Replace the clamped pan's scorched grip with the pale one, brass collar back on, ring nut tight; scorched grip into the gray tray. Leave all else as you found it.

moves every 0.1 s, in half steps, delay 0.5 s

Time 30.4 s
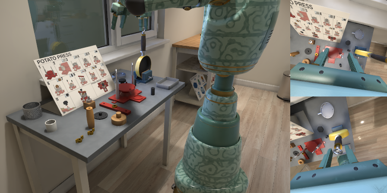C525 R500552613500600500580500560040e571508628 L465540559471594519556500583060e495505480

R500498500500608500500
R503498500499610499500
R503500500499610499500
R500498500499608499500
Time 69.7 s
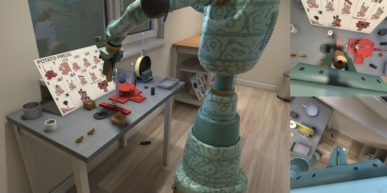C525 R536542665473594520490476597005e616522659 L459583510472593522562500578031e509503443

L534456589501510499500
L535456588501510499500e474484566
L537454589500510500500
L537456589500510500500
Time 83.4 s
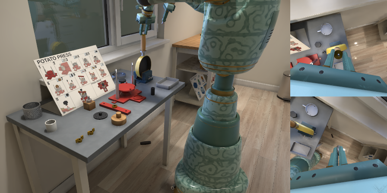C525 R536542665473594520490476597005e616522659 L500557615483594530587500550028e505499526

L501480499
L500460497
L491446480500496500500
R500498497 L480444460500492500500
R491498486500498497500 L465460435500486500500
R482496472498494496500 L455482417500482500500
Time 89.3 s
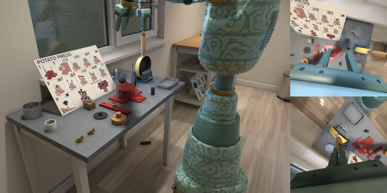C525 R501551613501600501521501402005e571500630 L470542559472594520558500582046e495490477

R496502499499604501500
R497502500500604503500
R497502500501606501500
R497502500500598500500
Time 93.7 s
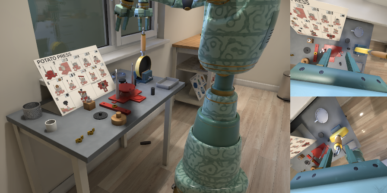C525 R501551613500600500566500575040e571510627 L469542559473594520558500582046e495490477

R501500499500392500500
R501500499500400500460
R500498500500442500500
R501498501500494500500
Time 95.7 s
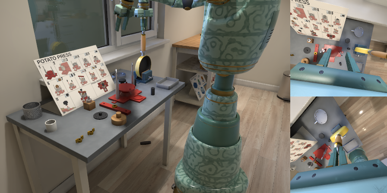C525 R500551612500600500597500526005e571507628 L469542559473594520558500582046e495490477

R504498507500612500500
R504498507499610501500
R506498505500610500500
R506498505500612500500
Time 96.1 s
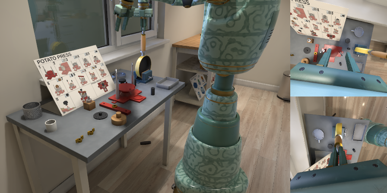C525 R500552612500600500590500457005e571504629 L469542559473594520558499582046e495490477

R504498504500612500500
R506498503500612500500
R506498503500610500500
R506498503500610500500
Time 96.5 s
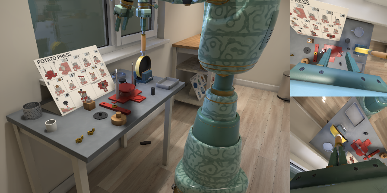C525 R500552613500600500521500402005e571501630 L469542559473594520558499582046e495490477

R504496501500612500500
R506496500500612500500
R504496498499610501500
R504496498497604500500
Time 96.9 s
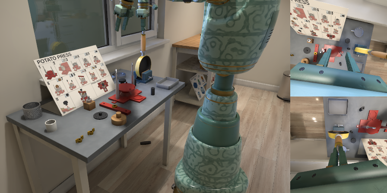C525 R500552613500600500451500413005e571497631 L469542559473594520558500582046e495490477

R503496500499566499500
hold
R501496499499506501500
hold
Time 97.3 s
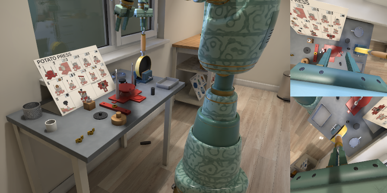C525 R500552613500600501403500476005e571493631 L469542559473594520558500582046e495490477

hold
hold
hold
R503494497
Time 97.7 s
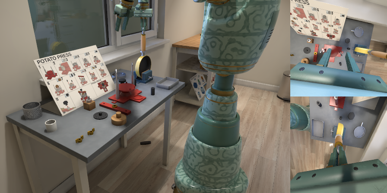C525 R501552613500600501401500514005e571492631 L469542559473594520558500582046e495490477

hold
R503492497
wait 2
R503498497500500500500
hold
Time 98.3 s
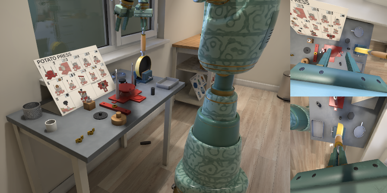C525 R501552613500600501401500515005e571492631 L469542559473594520558500582046e495490477

hold
hold
R501498499
hold
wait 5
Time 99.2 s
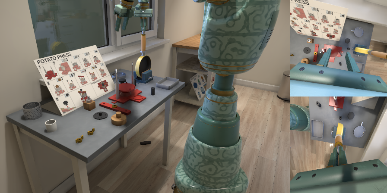C525 R501552613500600501401500515005e571492631 L469542559473594520558500582046e495490477

hold
R501496499500494500535
R503494497500482500500
R503492497500446500500
R503498500500412500500
R501500501500396500500
R501500501500392500500
R500500500500390500500
R501500499500390500500
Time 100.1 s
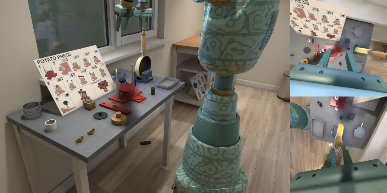C525 R501551613500600500400500504040e571492631 L469542559473594520558500582046e495490477

R501500499501392501500
R501500501501392501500
R501500501500392500500
R500500500500392500500
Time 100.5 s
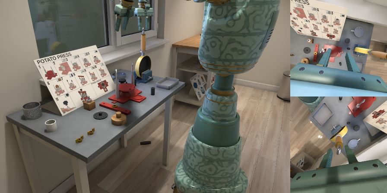C525 R501551613500600500433500426040e571497631 L469542559473594520558500582046e495490477

R501498499501392501500
R501498499501392501500
R501498501501390501500
R501500501500390500500
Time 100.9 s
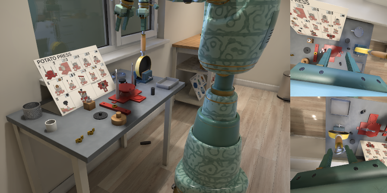C525 R501551613500600500508500400040e571501631 L469542559473594520558500582046e495490477

R500500500501392499500
R501500499503392500500
R501500499501390501500
R501500501500392500500
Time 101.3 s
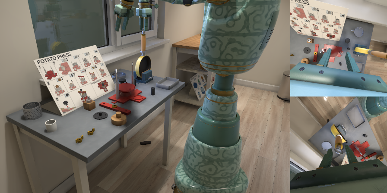C525 R501551613500600500571500430040e571504630 L469542559473594520558500582046e495490477

R501500501500392500500
R500498500501392501500
R501500499501392501500
R501500499500392500500
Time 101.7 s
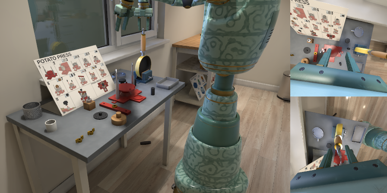C525 R501551613500600500600500504040e571507628 L469542559473594520558500582046e495490477

R501498499500392500500
R500500500500390500500
R500500500500390500500
R501498499500392500500
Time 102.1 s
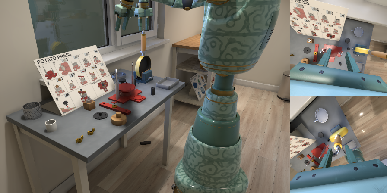C525 R501551613500600501558500582040e571510627 L469542559473594520558500582046e495490477

R503500500501392501500
R501500501501400501460
R500498500500442500500
R501498499500494500500
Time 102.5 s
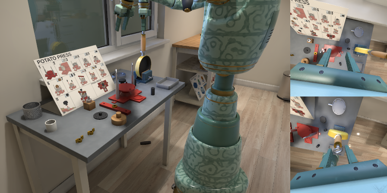C525 R501551613500600500490500599040e570512625 L469542559473594520558500582046e495490477

R500500500500550500500
R500500500500590500500
R500500500500608500500
R499498501500610500500
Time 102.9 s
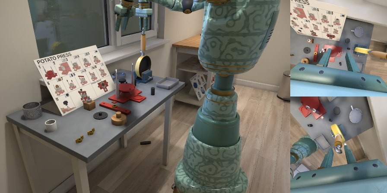C525 R501551613500600500425499567007e570514623 L469542559473594520558500582046e495490477

R499498501500610500500
R497498503500610500500
R499498504500608500500
R499498504500610500500
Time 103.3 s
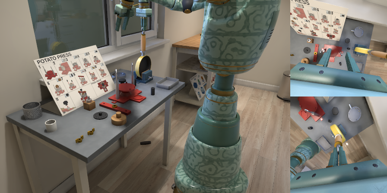C525 R501551613500600500460500592005e570513625 L470542559473594520558500582046e495490477

R500498506500610500500
R500498506500610500500
R500498506500610500500
R502498507500610500500
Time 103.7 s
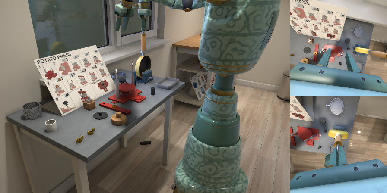C525 R501551612500600500539500592005e571510626 L470542559473594520558500582046e495490477

R502498507500612500500
R503498508500612500500
R504498507500610500500
R504498507500610500500
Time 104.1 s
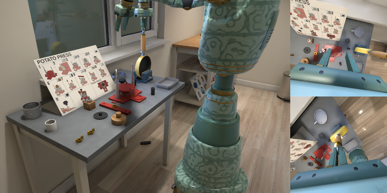C525 R501551612500600500593500536005e571507628 L469542559473594520558499582046e495490477

R506498505500610500500
R506498505499610501500
R507498504499610501500
R507498504500610500500
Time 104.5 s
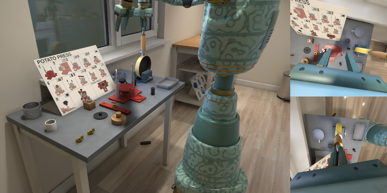C525 R500551612500600501585500447005e571504629 L469542559473594520558499582046e495490477

R509498503499610499500
R509498503499610499500
R508498500500610500500
R508498500499610499500
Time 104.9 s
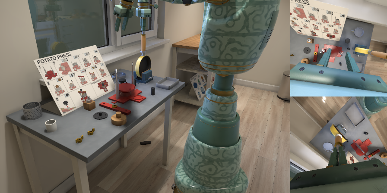C525 R500551612500600500530501404005e571500630 L469542559473594520558499582046e495490477

R507498498499610499500
R507496498499610499500
R506496497499610499500
R506496497499600499500
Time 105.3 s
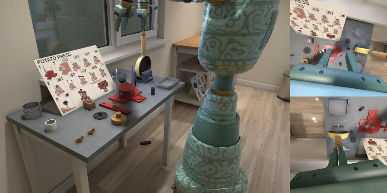C525 R500551613500600501442500418005e571497631 L469542559473594520558500582046e495490477

R504496496497564500500
R504496496499524501500
hold
hold
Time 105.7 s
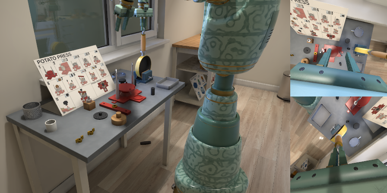C525 R500551613500600501403500476005e571493631 L469542559473594520558500582046e495490477

R501496496499492499535
R501496496499480499500
R501496496499446501500
R503500500499412501500
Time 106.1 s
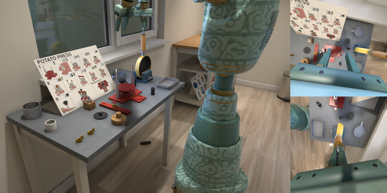C525 R501552613500600501401500515005e571491631 L469542559473594520558500582046e495490477

R501500501500394500500
R501500501501390501500
R501500499501392501500
R501500499500392500500
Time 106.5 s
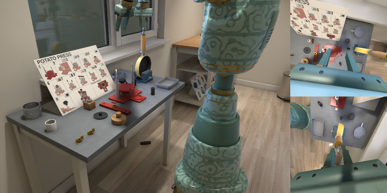C525 R501551613500600500400500504040e571492631 L469542559473594520558500582046e495490477

R500500500500392500500
R500500500501390501500
R501500499501392501500
R503500500501392501500
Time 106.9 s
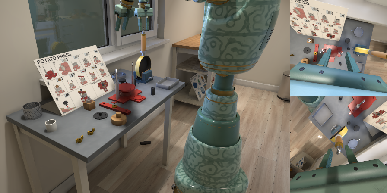C525 R501551613500600500426500433040e571497632 L469542559473594520558500582046e495490477

R503498500501390499500
R501500501501392499500
R500500500501392501500
R500500500501392501500
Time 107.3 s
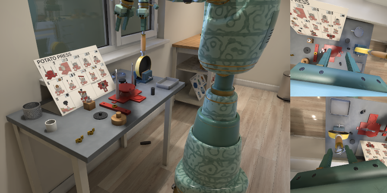C525 R501551613500600500508500400040e571501631 L469542559473594520558500582046e495490477

R500498500500392500500
R501500499500392500500
R501500499501392501500
R501500501501392501500
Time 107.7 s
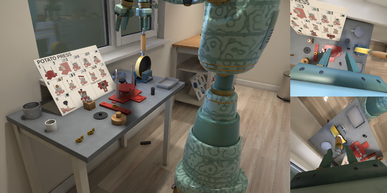C525 R501551613500600500571500430040e571504630 L469542559473594520558500582046e495490477

R501500501500392500500
R501498499500390500500
R501498499501390501500
R500500500501392501500
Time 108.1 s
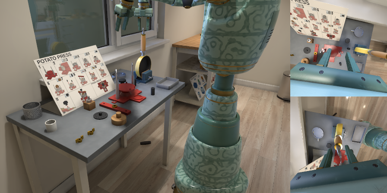C525 R501551613500600500599500514040e571507628 L469542559473594520558500582046e495490477

R500500500500392500500
R501500499500392500500
R501500499501392501500
R501498501501390501500
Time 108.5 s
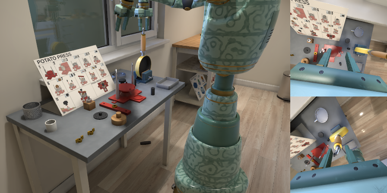C525 R501551613500600500565500576040e571510627 L469542559473594520558500582046e495490477

R501498501500392500500
R501500499500400500460
R501500499500442500500
R500500500500494500500
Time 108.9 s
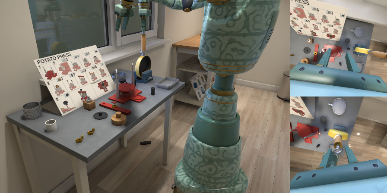C525 R501551613500600500490500600040e571513625 L469542559473594520558500582046e495490477

R501498499500550500500
R500498500500590500500
R500498500500608500500
R499498501500610500500
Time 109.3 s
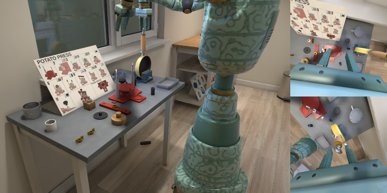C525 R501551613500600500425500566022e570514624 L469542559473594520558500582046e495490477

R499498501500610500500
R499498504500610500500
R499498504500610500500
R499498504500610500500
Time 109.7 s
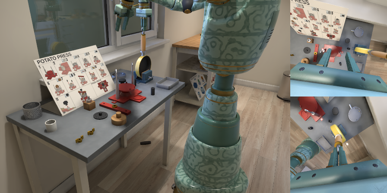C525 R501551613500600500469500595005e571513625 L470542559473594520558500582046e495490477

R500498506500610500500
R500498506500610500500
R500498506499612499500
R502498507499610499500
